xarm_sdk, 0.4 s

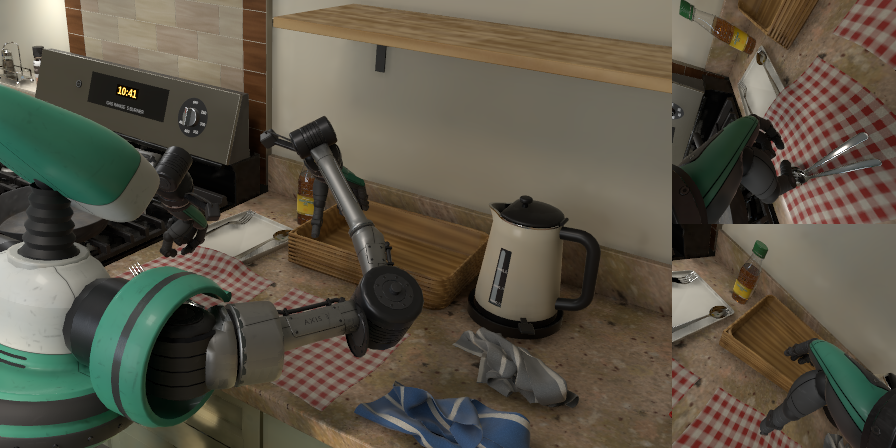R 585 -145 1076, 0 0 -100, 100 0 0, 96, tips 15 -12 123, 21 106 124, 4 106 125, -13 107 122, -28 104 102. L 444 120 984, -24 34 -91, -97 2 26, 8, tips 17 -31 106, 18 -64 108, 7 -43 74, -10 -40 66, -22 -39 60. Base. Camera -503 -729 1638, 80 42 -42, 48 -87 4
right.set_servo_cartesian([584.9, -145.5, 1075.9, -180.0, 0.0, 90.0])
right.set_gripper_position(850)
right.move_thumb(15.0, -12.0, 123.1)
right.move_index(21.1, 105.6, 124.2)
right.move_middle(4.0, 106.3, 125.3)
right.move_ring(-12.5, 106.7, 121.6)
right.move_little(-28.2, 104.4, 102.2)
left.set_servo_cartesian([444.0, 120.1, 983.9, 164.2, 19.1, -96.4])
left.set_gripper_position(72)
left.move_thumb(17.4, -30.7, 106.0)
left.move_index(18.0, -64.1, 107.6)
left.move_middle(6.5, -43.5, 73.8)
left.move_ring(-10.1, -40.1, 65.8)
left.move_little(-21.6, -38.9, 59.6)
base.move(0.0, 0.0, 0.0)

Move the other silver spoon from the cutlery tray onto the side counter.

right.set_servo_cartesian([584.9, -145.3, 1075.9, -180.0, 0.0, 90.0])
left.set_servo_cartesian([475.5, 111.5, 984.2, 166.1, 17.6, -110.7])
left.set_gripper_position(74)
left.move_thumb(17.4, -29.8, 106.5)
left.move_index(18.0, -64.0, 107.6)
left.move_middle(5.7, -43.2, 73.7)
left.move_ring(-10.1, -40.1, 65.9)
left.move_little(-21.2, -39.0, 58.8)
base.move(-0.1, 0.1, 0.0)
